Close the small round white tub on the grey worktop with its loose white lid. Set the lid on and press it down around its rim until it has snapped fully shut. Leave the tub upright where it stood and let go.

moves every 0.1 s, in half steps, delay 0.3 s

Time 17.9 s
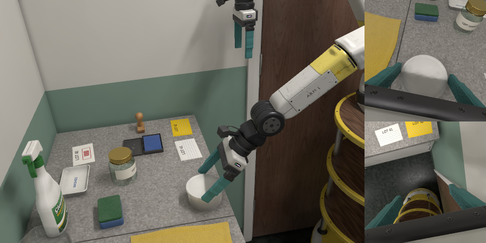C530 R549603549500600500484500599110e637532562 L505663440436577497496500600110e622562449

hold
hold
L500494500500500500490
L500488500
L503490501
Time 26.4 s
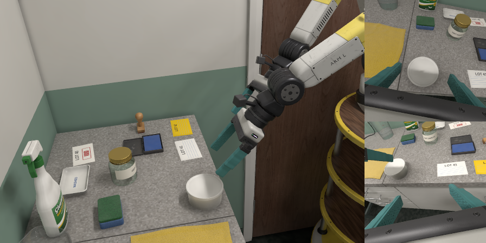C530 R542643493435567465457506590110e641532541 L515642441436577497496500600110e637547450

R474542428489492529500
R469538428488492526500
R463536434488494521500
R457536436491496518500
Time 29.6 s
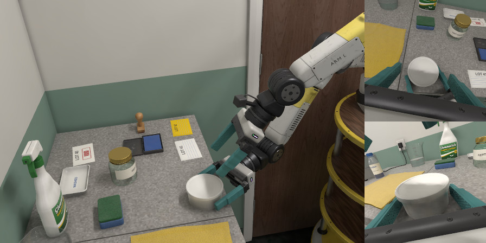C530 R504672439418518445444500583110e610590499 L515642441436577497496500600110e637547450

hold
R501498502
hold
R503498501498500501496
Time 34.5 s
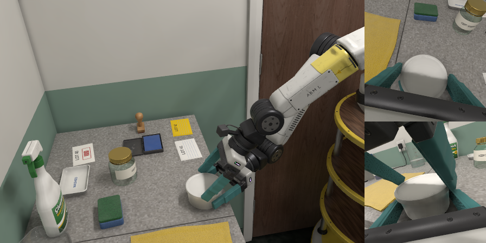C530 R504671439418517445444500583098e610590499 L505662441436577498497500600107e623562448

R502498504
hold
hold
hold
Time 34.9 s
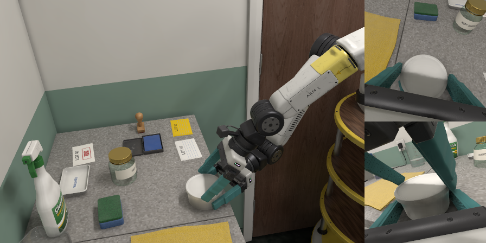C530 R504671439418517445444500583098e610591499 L505663441436577498497500600107e623562448

R503496503 L502496504
R517494512 L502480504
R532490522 L505462502
R545486530 L515446504
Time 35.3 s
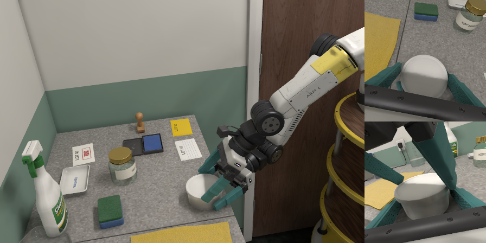C530 R504672439418517445444500583110e610590499 L505663440436577498497500600110e623562448

R552486536 L526440503
R555486538 L535436504
R555488538 L541436503
R555488538e514472502 L536448506
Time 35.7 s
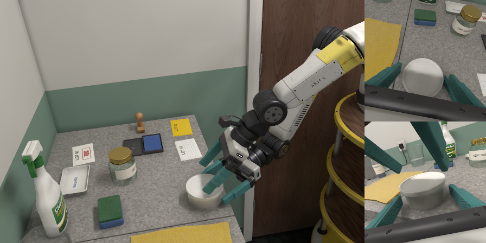C530 R511670444418517445444500583110e611585500 L507654441436577498497500600110e626558449

R553488537e514474502 L524464504
R543488531e511480504 L512482503
R531492523
R517496512
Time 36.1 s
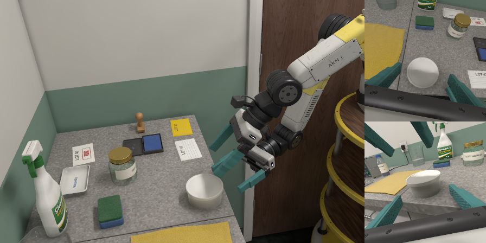C530 R524667452418517445444500583110e615577501 L514641441436577498497500600110e635548450

hold
hold
hold
hold
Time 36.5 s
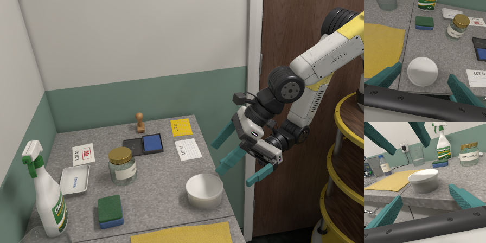C530 R529666456418517445444500583110e617573502 L515640441436577498497500600110e637547450

R502498504
hold
hold
hold
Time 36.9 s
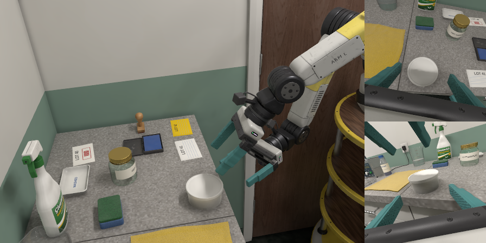C530 R529666456418517445444500583110e617573502 L515640441436577498497500600110e637547450

hold
hold
hold
hold
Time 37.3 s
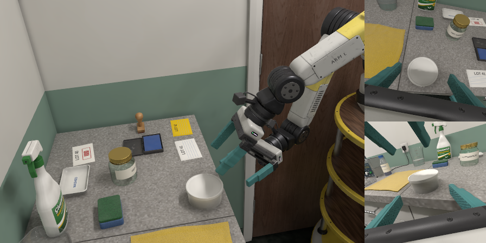C530 R529666456418517445444500583110e617573502 L515640441436577498497500600110e637547450

done
